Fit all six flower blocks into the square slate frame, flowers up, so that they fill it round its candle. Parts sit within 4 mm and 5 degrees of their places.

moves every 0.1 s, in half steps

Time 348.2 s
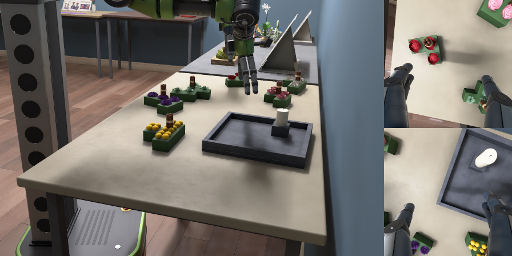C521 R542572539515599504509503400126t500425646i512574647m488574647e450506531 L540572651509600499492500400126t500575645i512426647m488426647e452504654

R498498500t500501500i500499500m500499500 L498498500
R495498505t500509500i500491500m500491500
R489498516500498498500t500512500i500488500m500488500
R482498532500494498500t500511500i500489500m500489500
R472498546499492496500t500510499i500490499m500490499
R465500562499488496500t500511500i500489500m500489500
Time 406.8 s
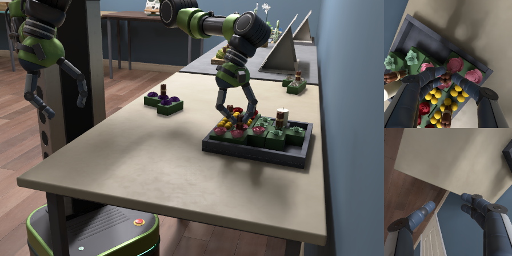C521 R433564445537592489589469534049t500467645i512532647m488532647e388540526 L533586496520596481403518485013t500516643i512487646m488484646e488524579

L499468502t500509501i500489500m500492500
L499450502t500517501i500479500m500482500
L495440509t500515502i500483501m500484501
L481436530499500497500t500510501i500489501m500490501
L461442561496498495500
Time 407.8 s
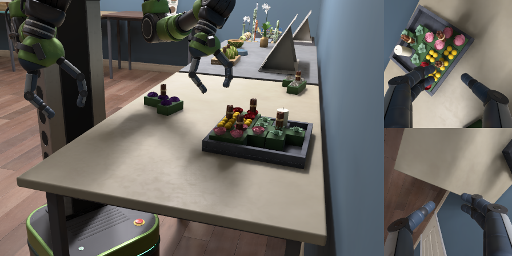C521 R433564445537592489589469534049t500467645i512532647m488532647e388540526 L515570522529592473405524481049t500534645i512468647m488467647e470541604

L416500629496496495500
L416500629499496497500
L416500629501496498500
L416500629505496498500
L417502627507496499500
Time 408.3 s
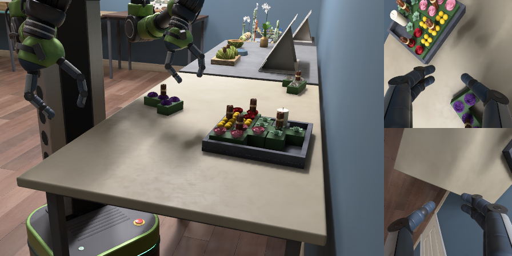C521 R433564445537592489589469534049t500467645i512532647m488532647e388540526 L496570550532591474406527478049t500534645i512468647m488467647e450545632

L417504626511496501500
L419508622511496504500
L426512614515496506500
L433518602517496507500
L447524582518496505500
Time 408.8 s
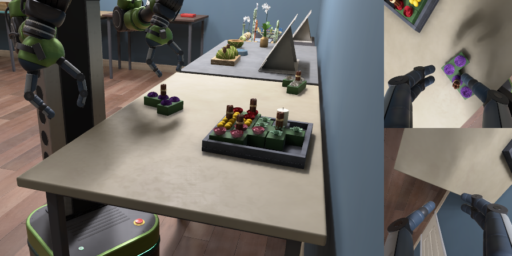C521 R433564445537592489589469534049t500467645i512532647m488532647e388540526 L480573575530594484406526478049t500534645i512468647m488467647e435539656

L458528561516498504500
L474528538511498504500
L484526523
L494518510
hold
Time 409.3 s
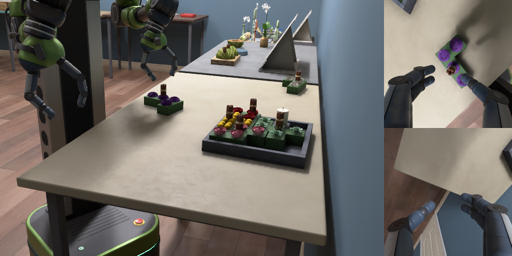C521 R433564445537592489589469534049t500467645i512532647m488532647e388539525 L475578582528596491406525478049t500534645i512468647m488467647e431535663

hold
hold
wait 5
L499514502t500492500i500508500m500508500
L499528502t500488500i500512500m500512500
L498544503t500488500i500512500m500512500
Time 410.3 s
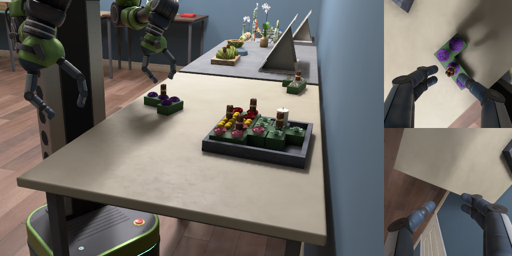C521 R433564445537592489589469534049t500467645i512532647m488532647e388540526 L475581582528596491406525478033t500525645i512475647m488475647e431535663

L498548503t500488500i500512500m500512500
L496546502t500489500i500512500m500512500
L497536501t500497499i500503499m500503499
L499522502t500487495i500511496m500511496
Lt500478489i500518492m500518492
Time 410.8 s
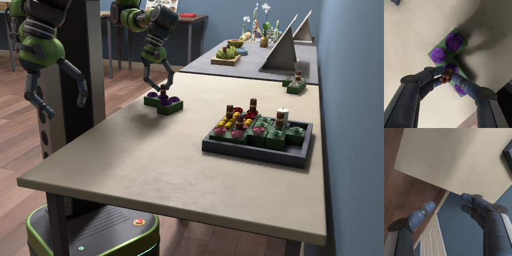C521 R433564445537592489589469534049t500467645i512532647m488532647e388540525 L475589582528596491406525478011t500514644i512486646m488485646e431535664

Lt500472484i500523489m500523489
Lt500474486i500522490m500522490
Lt500475486
hold
L499492502
L500482500
L500466500
L499454502
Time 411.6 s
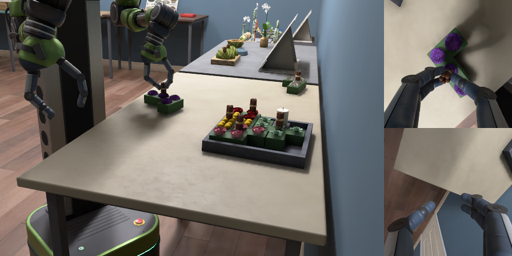C521 R433564445537592489589469534049t500467645i512532647m488532647e388540525 L475587582528596491406525478008t500512643i512487646m488487645e431535664

L499452502
L499454502
L499468502
hold
hold
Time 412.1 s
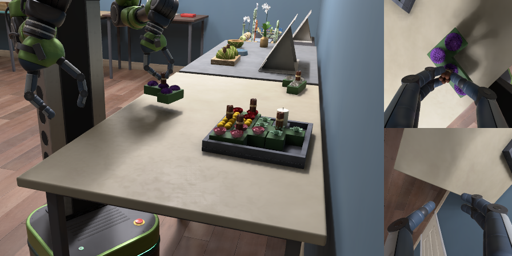C521 R433564445537592489589469534049t500467645i512532647m488532647e388540526 L475579582528596491406525478008t500512643i512487646m488487645e431535664

hold
L504476498498500499500
L511452493495500497500
L532430479484498491500
L555426464476496486500
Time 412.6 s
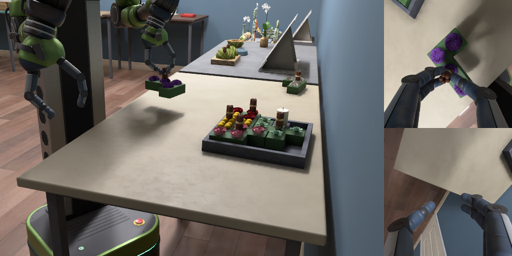C521 R433564445537592489589469534049t500467645i512532647m488532647e388540526 L477573581529595488406526477008t500512643i512487646m488487645e431536661

L579436441471496482500
L595452425474496481500
L608468414481496485500
L613478410486494488500
L613484410492494491500t500476487i500522489
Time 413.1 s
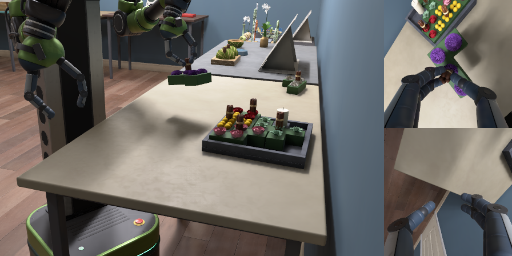C521 R433564445537592489589469534049t500467645i512532647m488532647e388540525 L498563564541587473410532469008t500512643i512487646m488487645e439543644

L612488412493494492500
L614492413495494493500
L617494415
L620496418499494497500
L621496419502494501500
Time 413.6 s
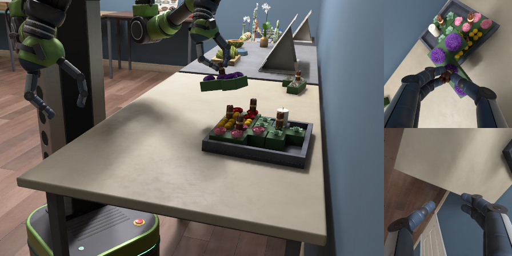C521 R433564445537592489589469534049t500467645i512532647m488532647e388540526 L525561545545585473413535465008t500512643i512487646m488487645e459545621

L625496426505492503500
L630496433506492506500
L636496450510488510500
L637500465513486514500
L624516467519486520500
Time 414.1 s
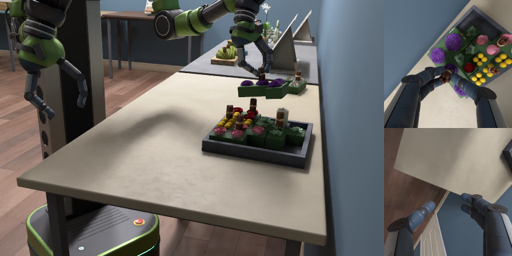C521 R433564445537592489589469534049t500467645i512532647m488532647e388540526 L554561532541589482414532460008t500512643i512487646m488487645e484536601

L604536467523490524500
L571554471519494520500
L541560480513496514500
L517556491
L504542498
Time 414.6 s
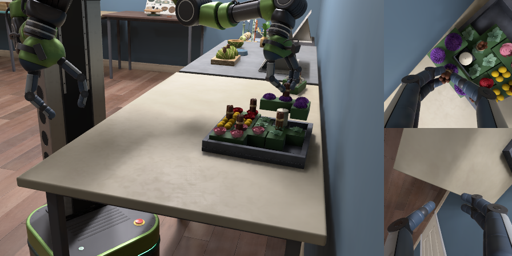C521 R434564445537592489589469534049t500467645i512532647m488532647e388540526 L570572526529596495412525459008t500512643i512487646m488487645e501523590

L499530502
L497520501
L497512501
L497506501
hold
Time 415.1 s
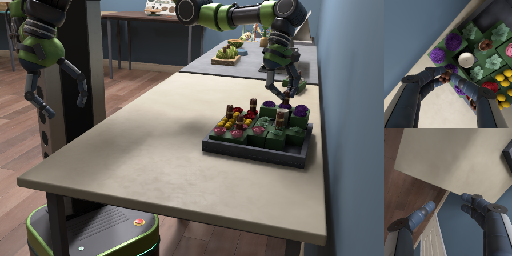C521 R433564445537592489589469534049t500467645i512532647m488532647e388540526 L570577526529596495412525459008t500512643i512487646m488487645e501523590

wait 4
L499496502
Lt500477488i500523489m500522490
hold
L496496502
hold
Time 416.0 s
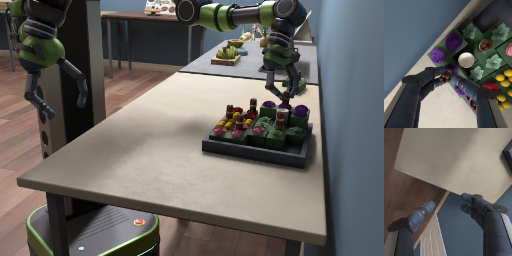C521 R433564445537592489589469534049t500467645i512532647m488532647e388540526 L570577526529596495412525459008t500513643i512487645m488487645e501523590

hold
hold
L499498502
L501500503501500498500
L502500504
L501502503
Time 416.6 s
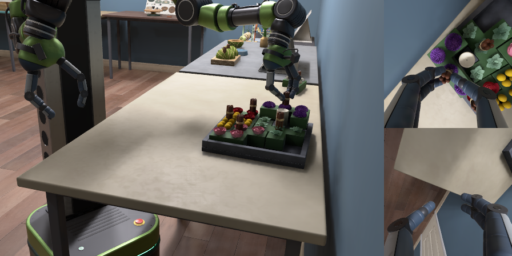C521 R433564445537592489589469534049t500467645i512532647m488532647e388540526 L570578526530595496412525459008t500513643i512487645m488487645e501523590

L499502502499500497500
L499504502
L499506502
L499508502
L499510502
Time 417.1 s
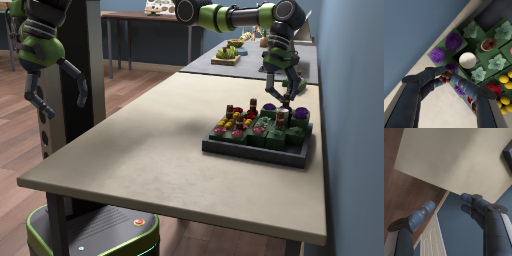C521 R433564445537592489589469534049t500467645i512532647m488532647e388540526 L570580526531595496413526459008t500513643i512487645m488487645e501524590

L498510503
L496510502
L497508501
L497508501
L499508502
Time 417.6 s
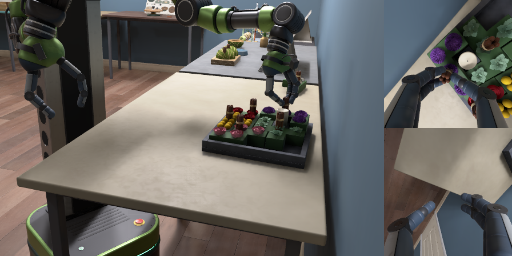C521 R433564445537592489589469534049t500467645i512532647m488532647e388540526 L570582526531595496413526459008t500513643i512487645m488487645e501524590

L499512502
L500514500
L500498500
L503494499
hold
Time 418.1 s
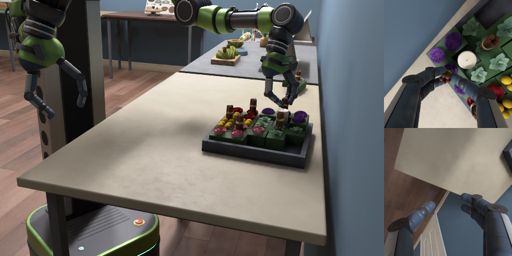C521 R433564445537592489589469534049t500467645i512532647m488532647e388540526 L570583526531595496413526459008t500513643i512488645m488487645e500524590

hold
hold
hold
L502484501
L502472501
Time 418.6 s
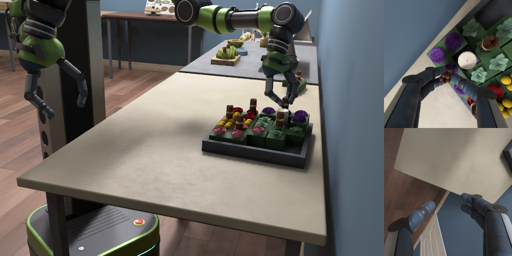C521 R433564445537592489589469534049t500467645i512532647m488532647e388540526 L570581526531595496413526459008t500513643i512488645m488487645e500524590

L502466501
L499470502
L496480502
L496488502
hold
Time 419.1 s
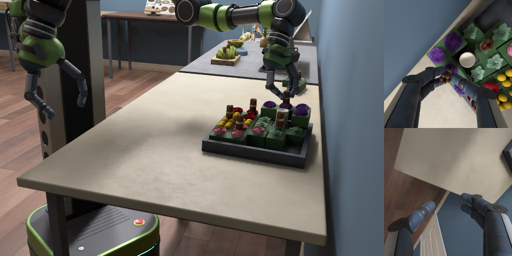C521 R433564445537592489589469534049t500467645i512532647m488532647e388540526 L570577526531595496413526459008t500513643i512488645m488487645e501524590

hold
L500498500
L503500499502500504500
L507502499505500507500
L507504499
L503506499
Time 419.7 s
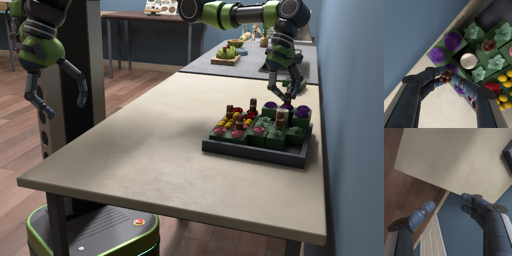C521 R433564445537592489589469534049t500467645i512532647m488532647e388540526 L571578526527596498412524460008t500513643i512488645m488487645e503521588

L499508502
L496508502
L496510502
L497510501
L499510502
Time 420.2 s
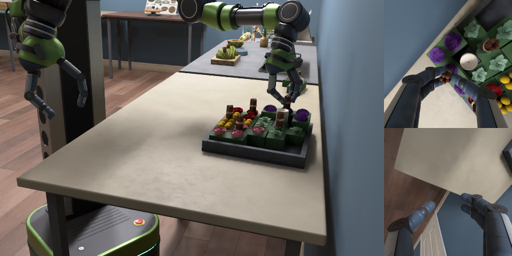C521 R433564445537592489589469534049t500467645i512532647m488532647e388540526 L571581526527596498412524460008t500513643i512488645m488487645e503521588

L499510502
L499510502
L499510502
L497510501
L499510502
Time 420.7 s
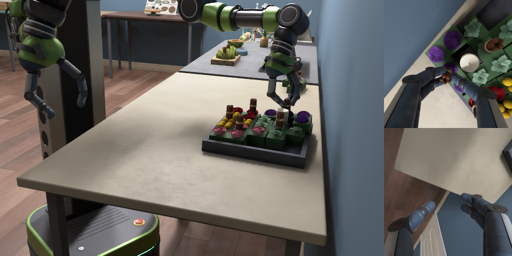C521 R433564445537592489589469534049t500467645i512532647m488532647e388540526 L571583526527596498412524460008t500513644i512488645m488487645e504521588

L499512502
L499514502
L499514502
L499498502
hold
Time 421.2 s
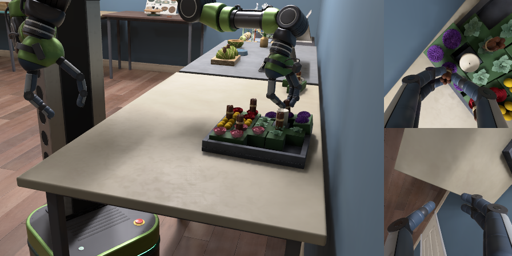C521 R433564445537592489589469534049t500467645i512532647m488532647e388540526 L571584526528596497412524459008t500513644i512489645m488488645e503521588

hold
hold
hold
hold
L499480502
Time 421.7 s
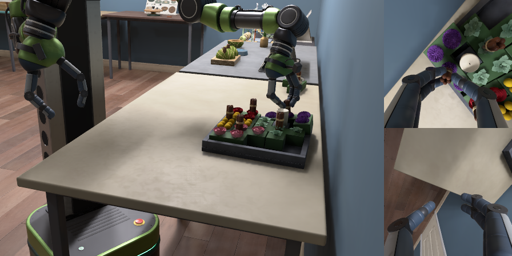C521 R433564445537592489589469534049t500467645i512532647m488532647e388540526 L571584526528596498412524460008t500513644i512489645m488488645e503521588

L499464502
L499456502
L499460502
L497474501
hold
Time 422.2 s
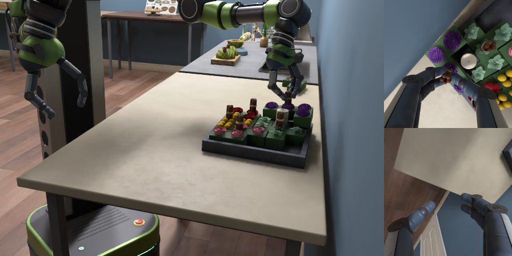C521 R433564445537592489589469534049t500467645i512532647m488532647e388540526 L571577526527596498412524460008t500513644i512488645m488488645e503521588

hold
L499496502
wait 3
L494498503500500504500
L493498505500500509500
L491498504500500512500
